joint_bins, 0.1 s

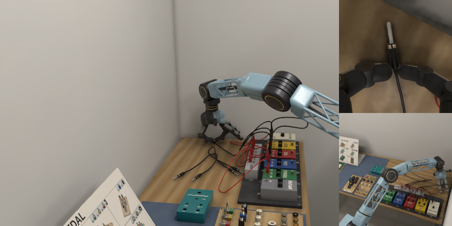R joints 2 61 -46 55 31 68 112, 886 -382 14, 3 -22 -98, -86 -50 9, 8, tips 0 -17 157, 30 125 157, 0 14 160, -30 125 157. Torso joints 320. Base. Camera 241 1500 722, 41 -87 -27, -91 -41 -5

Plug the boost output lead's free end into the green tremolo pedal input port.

128 128 128 128 128 127 128 13 128 128 128 128 128 128 128 128 128 128 128 128 128 128 128 128
